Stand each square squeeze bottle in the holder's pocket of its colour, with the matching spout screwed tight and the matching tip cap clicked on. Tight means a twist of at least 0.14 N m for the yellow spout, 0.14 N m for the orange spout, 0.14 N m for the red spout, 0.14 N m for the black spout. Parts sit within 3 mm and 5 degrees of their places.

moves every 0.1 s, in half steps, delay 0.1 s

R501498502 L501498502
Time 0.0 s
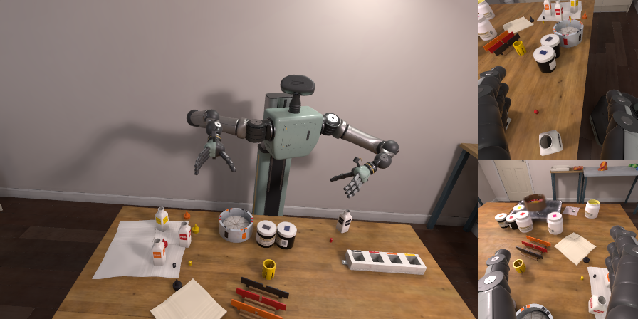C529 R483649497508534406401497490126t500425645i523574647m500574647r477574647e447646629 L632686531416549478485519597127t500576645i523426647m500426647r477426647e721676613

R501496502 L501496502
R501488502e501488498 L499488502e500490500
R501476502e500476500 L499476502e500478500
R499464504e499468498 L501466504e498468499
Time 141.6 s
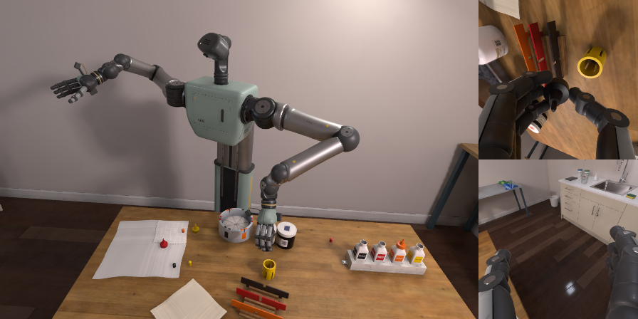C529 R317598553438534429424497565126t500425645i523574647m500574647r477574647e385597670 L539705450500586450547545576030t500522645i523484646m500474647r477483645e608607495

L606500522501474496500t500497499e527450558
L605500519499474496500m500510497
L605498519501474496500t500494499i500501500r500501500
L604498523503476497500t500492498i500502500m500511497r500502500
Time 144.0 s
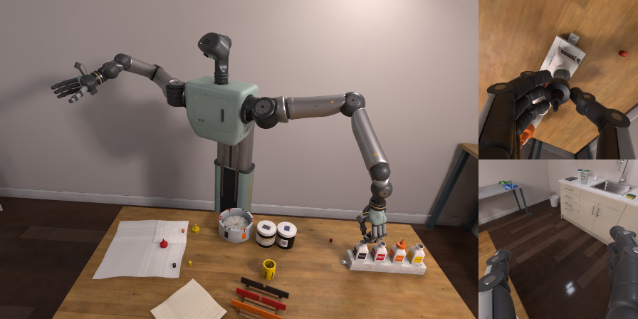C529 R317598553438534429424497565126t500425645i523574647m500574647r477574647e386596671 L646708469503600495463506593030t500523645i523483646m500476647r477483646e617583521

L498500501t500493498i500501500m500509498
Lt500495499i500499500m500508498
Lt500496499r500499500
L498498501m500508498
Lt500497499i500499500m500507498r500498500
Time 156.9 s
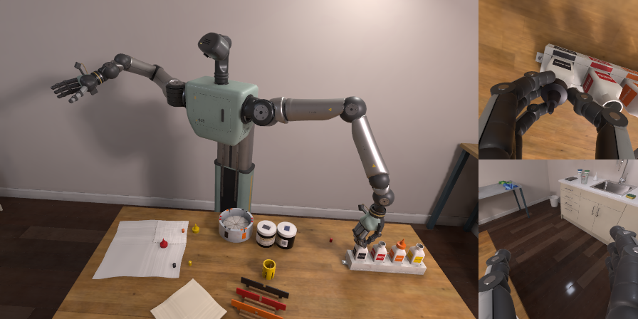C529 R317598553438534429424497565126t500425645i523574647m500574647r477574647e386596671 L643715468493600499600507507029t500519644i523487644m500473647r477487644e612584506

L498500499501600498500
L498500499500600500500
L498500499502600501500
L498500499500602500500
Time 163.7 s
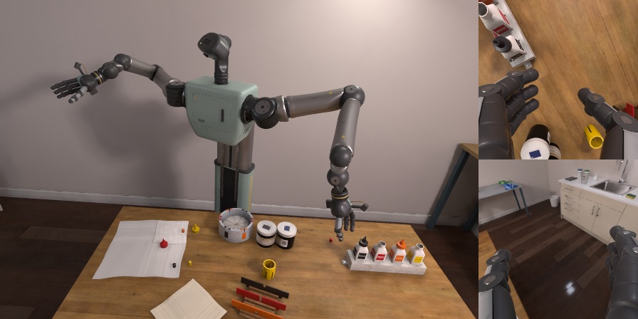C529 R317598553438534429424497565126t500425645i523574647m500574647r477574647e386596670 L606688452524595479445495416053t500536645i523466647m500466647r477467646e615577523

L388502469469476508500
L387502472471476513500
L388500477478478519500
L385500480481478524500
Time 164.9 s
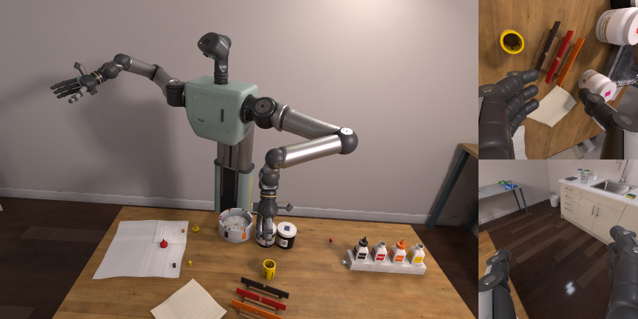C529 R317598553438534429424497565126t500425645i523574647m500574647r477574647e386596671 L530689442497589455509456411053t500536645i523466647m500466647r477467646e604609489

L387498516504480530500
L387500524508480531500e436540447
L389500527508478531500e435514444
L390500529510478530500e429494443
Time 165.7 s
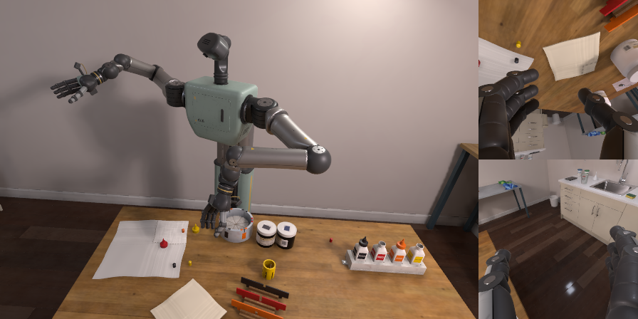C529 R316598553438534429424497565126t500425645i523574647m500574647r477574647e386597671 L480689454472588463553482417053t500536645i523466647m500466647r477467646e573616464

L402526547527474516500e400504466
L405538548530474511500e397510473
L412548548531474502500e391524482
L415558551532474497500e384524490
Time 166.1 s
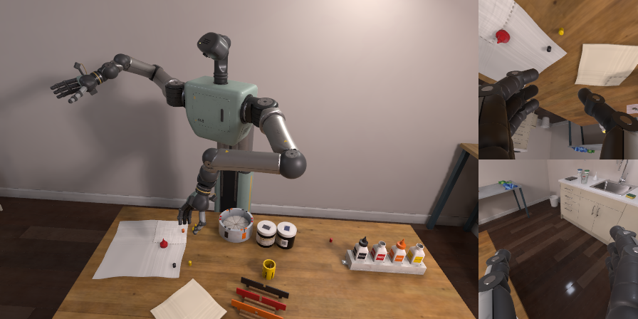C529 R316598553438534429424497565126t500425645i523574647m500574647r477574647e386596671 L458696464470592476569504428053t500536645i523466647m500466647r477467646e551617456

L422564549529476492500e384518499
L426570548526476489500e385526509
L432574549525474486500
L434576550521472483500
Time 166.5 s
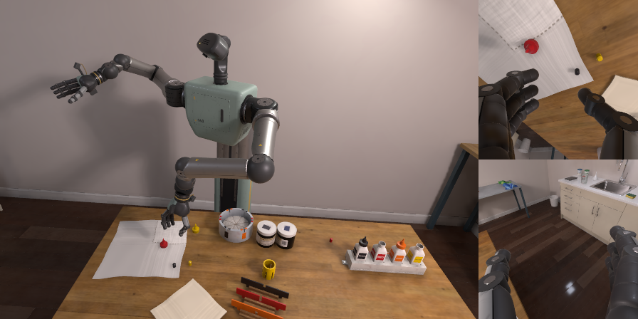C529 R316598553438534429424497565126t500425645i523574647m500574647r477574647e386597671 L441711475480598491582512444053t500536645i523466647m500466647r477467646e525622456

L436576551518474480500e375530544
L442568544513478483500e387518547
L456554529507480490500e426522542
L478540519503484497500e465524528
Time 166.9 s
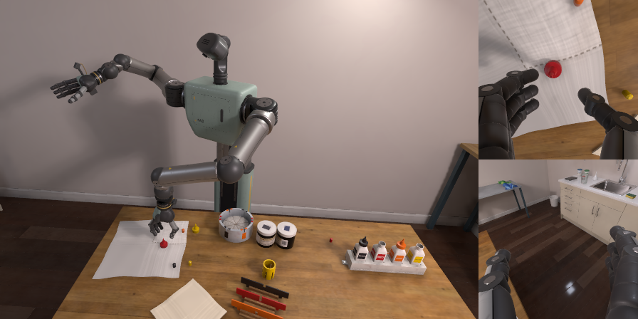C529 R316598553438534429424497565126t500425645i523574647m500574647r477574647e386597671 L427728486495600501592505462053t500536645i523466647m500466647r477467646e499630465

L493520509
L502502501499498502500
hold
L502498501
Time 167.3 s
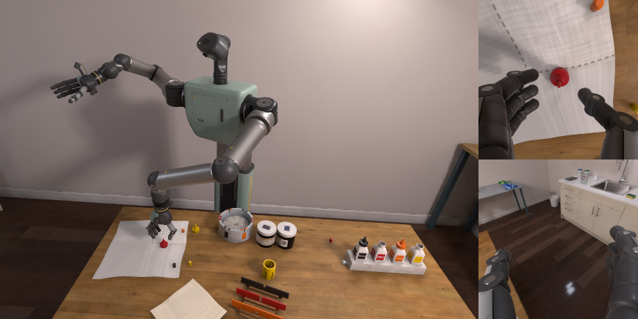C529 R317598553438534429424497565126t500425645i523574647m500574647r477574647e386596671 L425732487495600502594505468053t500536645i523466647m500466647r477467646e494633469

hold
hold
L504498501
hold
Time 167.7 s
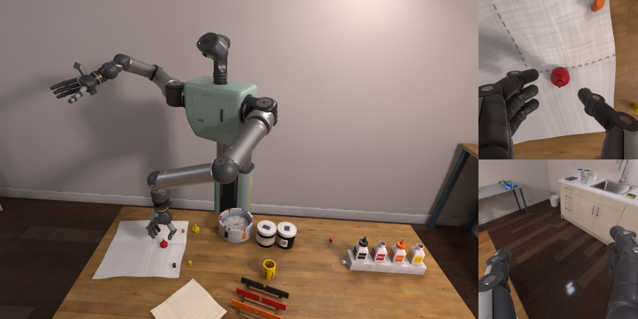C529 R316598553438534429424497565126t500425645i523574647m500574647r477574647e386596671 L425732487495600502594505467053t500536645i523466647m500466647r477467646e494633469

hold
hold
L504516501i500501500m500501500
L504532501t500496500i500504500m500504500r500504500
L504540501i500502500m500503500r500502500
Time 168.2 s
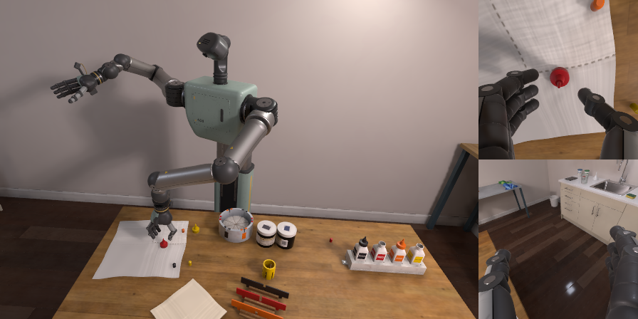C529 R316598553438534429424497565126t500425645i523574647m500574647r477574647e386596671 L425733487495600502594505468053t500536645i523466647m500466647r477467646e495634469

L502540501t500499500m500501500r500501500
L502536501t500499500m500501500
L502526501t500493499i500504499m500505499r500504500
L504514501t500499500i500501500m500502500r500501500
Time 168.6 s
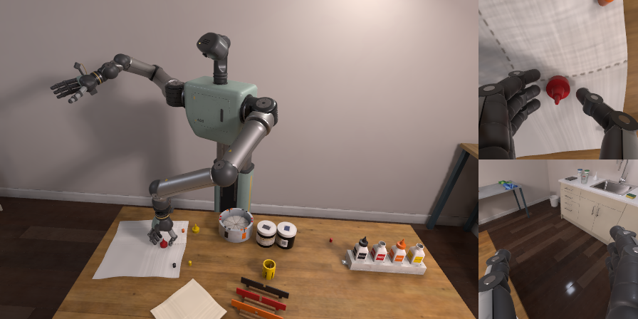C529 R316598553438534429424497565126t500425645i523574647m500574647r477574647e386596671 L425742487495600502594505468048t500533645i523468647m500468647r477468646e494638472

Lt500496500i500502500m500503500r500502500
Lt500501500i500500501m500499500r500500501
hold
Lt500499500i500501500m500502500r500501500
L501500498t500496501i500505500m500505500r500505500
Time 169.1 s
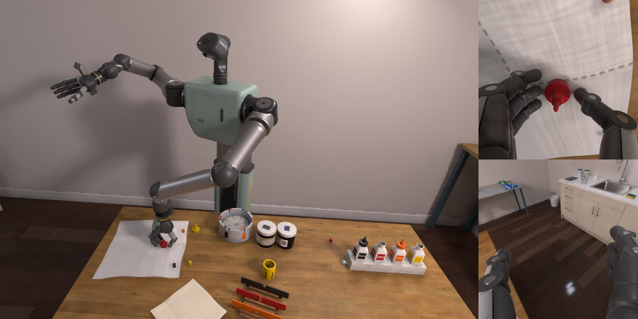C529 R316598553438534429424497565126t500425645i523574647m500574647r477574647e386596671 L425744487495600502594505467043t500531644i523470647m500470647r477470647e494639472

L499502496i500506500r500506500
L501502498t500496500i500505500m500505500r500506500
Lt500495500i500506500m500505500r500506500
Lt500498500i500501500m500501500r500501500
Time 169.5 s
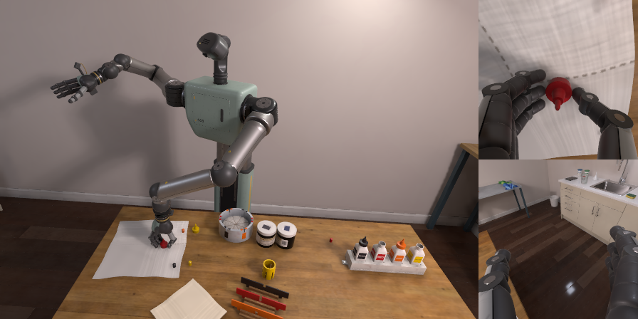C529 R316598553438534429424497565126t500425645i523574647m500574647r477574647e386596671 L425744486495600502594505468034t500527645i523476647m500476647r477476647e493639473

Lt500491498i500504499m500503499r500503499
Lt500485495i500506498m500507498r500506498
Lt500483494i500508497m500509497r500508497
L502496501t500490497i500504499r500504499
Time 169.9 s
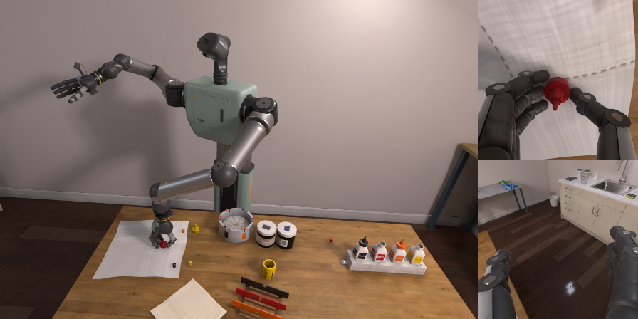C529 R316598553438534429424497565126t500425645i523574647m500574647r477574647e386596671 L425745486495600502594505468030t500522644i523481646m500475647r477481646e493639473

L507474496500498500500t500497500i500500501m500510498r500500501
L517450490499494502500t500497500i500499501m500512498r500498501
L542436475495486511500t500498500i500499501m500510498e565468452
L563430460490478520500i500499500
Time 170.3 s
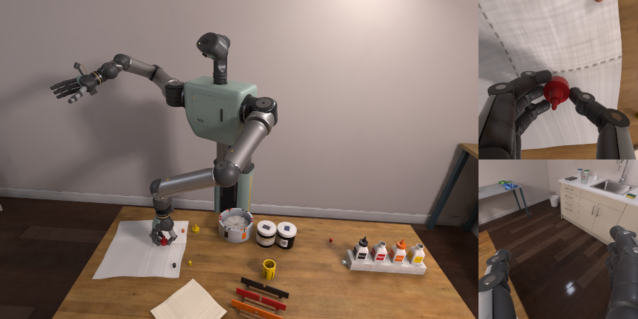C529 R316598553438534429424497565126t500425645i523574647m500574647r477574647e386596671 L427738485494600501595506471031t500523645i523483646m500475647r477483646e496637470

L576430453487472523500t500497499m500507498r500499500
L578432453488472521500m500508498
L576432453486472521500t500495499m500509498r500501500
L574432452484472520500t500494498i500501500
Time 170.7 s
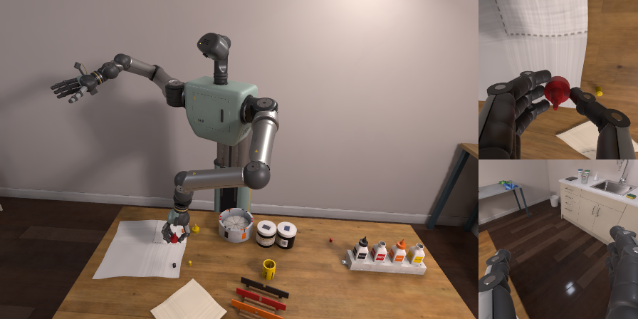C529 R317598553438534429424497565126t500425645i523574647m500574647r477574647e386597671 L443722474478597488597521489031t500524645i523482646m500475647r477482646e522630459

L576434453484474520500t500493498e610464493
L578438453484476518500t500492498i500502500m500509498r500501500
L580440452486474515500t500493498
L584444453489474511500m500509498
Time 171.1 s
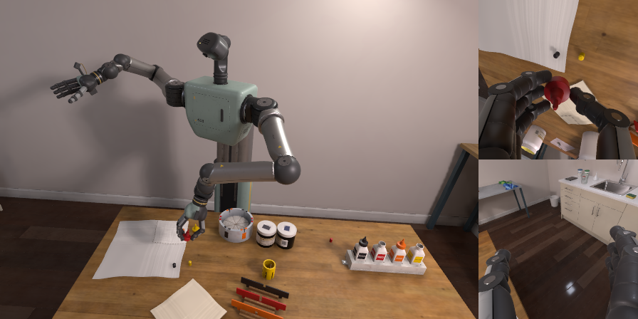C529 R316598553438534429424497565126t500425645i523574647m500574647r477574647e386596671 L459708463468590471594535505030t500523645i523483646m500475647r477483646e547623457

L586448453492472508500t500495499i500499500m500508498
L590454455495470505500t500497499m500507498r500499500
L595462456498468501500i500498500e576468526
L599472459499468502500t500497499m500506498r500498500e574468533
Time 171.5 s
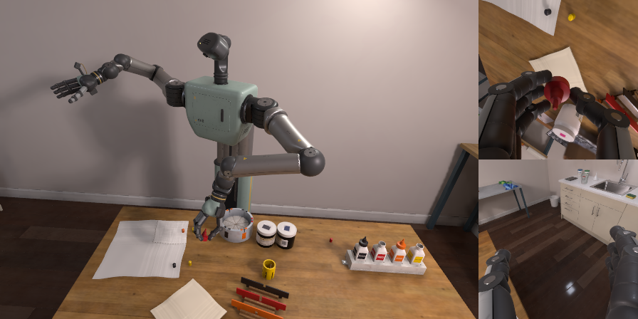C529 R316598553438534429424497565126t500425645i523574647m500574647r477574647e386596671 L478697452471587460588541523031t500523645i523483646m500475647r477483646e568617461

L600480462499468502500t500497500m500507499e574472540
L603490465500468500500
L606496470501468498500t500497499
L607500474501470498500
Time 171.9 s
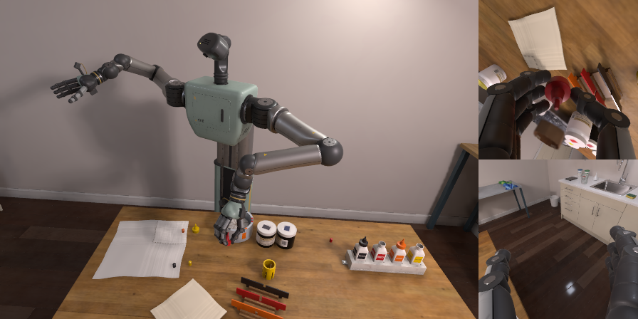C529 R316598553438534429424497565126t500425645i523574647m500574647r477574647e386597671 L501693443481587454580541544031t500524646i523482646m500476647r477482646e585611470

L608498476501470498500
L610498479498470499500
L611498483498472499500m500506498
L611500488501472498500t500496499
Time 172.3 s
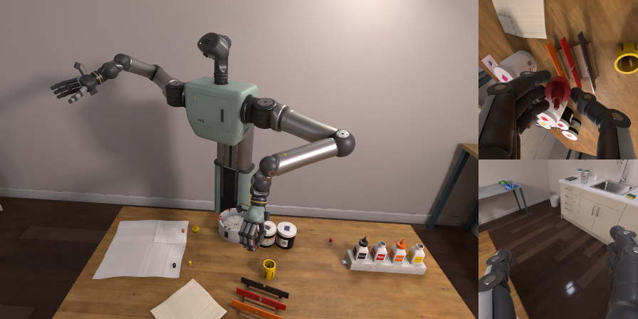C529 R317598553438534429424497565126t500425645i523574647m500574647r477574647e386597671 L525693438492587451568541561031t500525645i523482646m500476647r477481646e599608483

L608500491501472498500
L610498493499472498500t500495499
L611498496499470498500
L612498500500470500500
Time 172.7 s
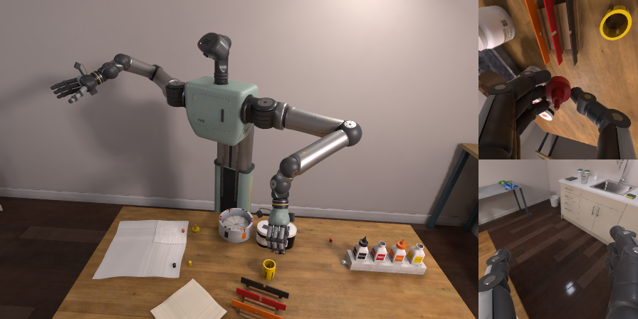C529 R317598553438534429424497565126t500425645i523574647m500574647r477574647e386597670 L549693435504587450554540574031t500524645i523482646m500476647r477481646e610604497

L610498506500472500500e528488572
L611498511500472500500
L609498512500472500500
L612500517500472500500
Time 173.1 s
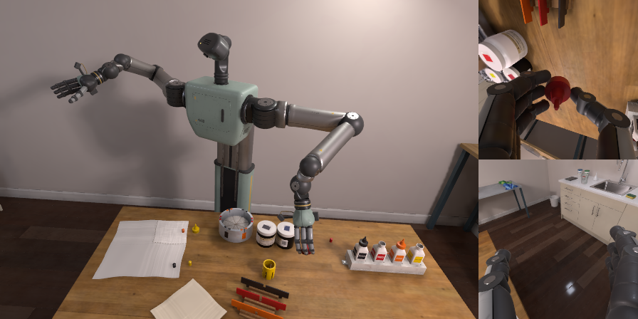C529 R317598553438534429424497565126t500425645i523574647m500574647r477574647e385597670 L574693436515587453536540584031t500524645i523482646m500476647r477481646e617601512

L609500518498472499500
L608498522500472500500e510492559
L607498526499472502500
L608498530503472505500
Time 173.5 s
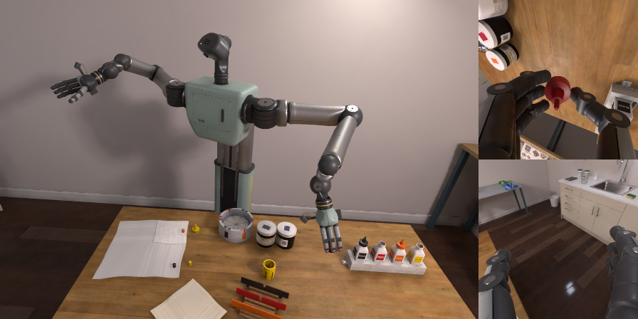C529 R317598553438534429424497565126t500425645i523574647m500574647r477574647e385597670 L598693440524587456517540590031t500524645i523482646m500476647r477481646e620598525

L607498532507472506500
L605498534510472509500
L604500537513472514500e502498523
L605500542516472517500e501500519
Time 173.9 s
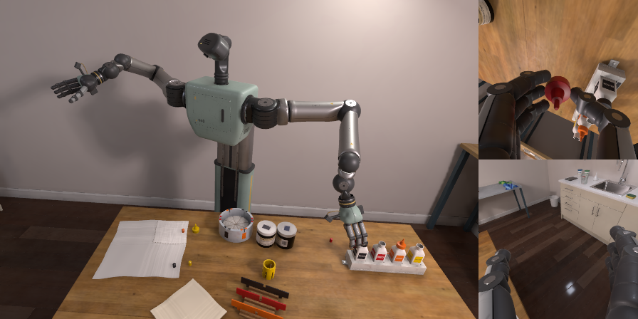C529 R317598553438534429424497565126t500425645i523574647m500574647r477574647e385597670 L622693447526591467495535593031t500524645i523482646m500476647r477481646e621595535

L602504543517474519500e500502506
L602508545517474521500
L599518547515470521500
L594528549513468520500
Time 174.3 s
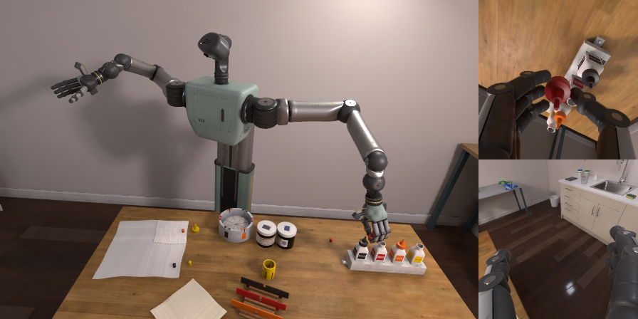C529 R317598553438534429424497565126t500425645i523574647m500574647r477574647e386596671 L645695457516597483471521593031t500524645i523482646m500476647r477481646e621596536

L584540549512470522500
L574546546511474520500
L555542534507478512500
L531532521503484503500
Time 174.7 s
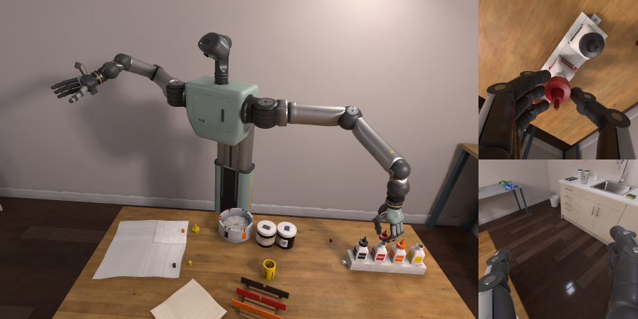C529 R317598553438534429424497565126t500425645i523574647m500574647r477574647e386596671 L662705467503600495449506586031t500524645i523482646m500476647r477481646e620599526

L515518513501490498500t500496499
hold
hold
hold
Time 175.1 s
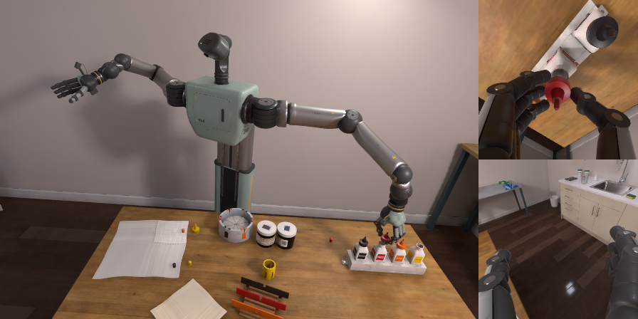C529 R317598553438534429424497565126t500425645i523574647m500574647r477574647e386596670 L665708469503600495444505583031t500524645i523482646m500476647r477481646e619602523

hold
hold
L498498499
L496498499
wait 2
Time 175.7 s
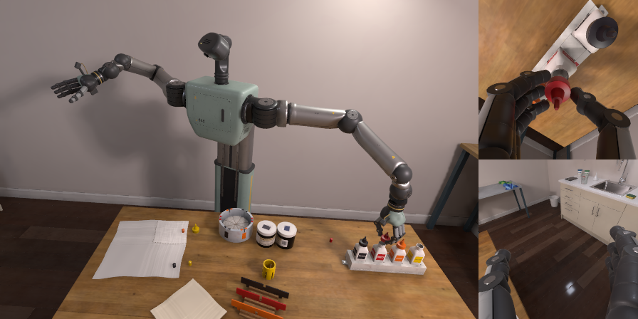C529 R317598553438534429424496565126t500425645i523574647m500574647r477574647e386596670 L665708469503600496444506583031t500524645i523482646m500476647r477481646e620602523

hold
L498500499
L494504498502500501500
L492506498
L493508496
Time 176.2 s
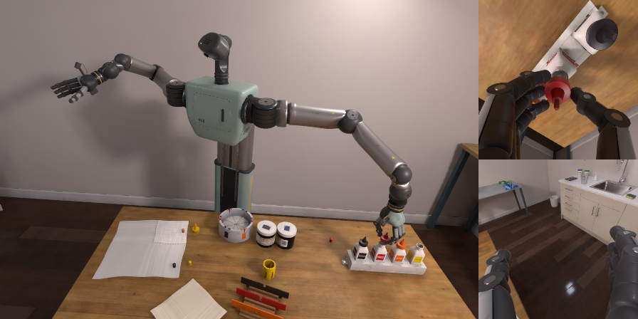C529 R317598553438534429424497565126t500425645i523574647m500574647r477574647e386596670 L664709469503600496444505583031t500524645i523482646m500476647r477481646e619602522

L493508496
L493506496
L496504499
L498506501
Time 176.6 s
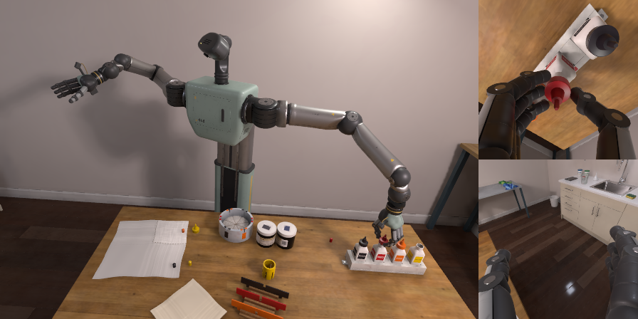C529 R317598553438534429424497565126t500425645i523574647m500574647r477574647e386596670 L663711468503600496444505583031t500524645i523482646m500476647r477481646e619603521

L499508502502500501500
L500508500
L500508500
L498508501
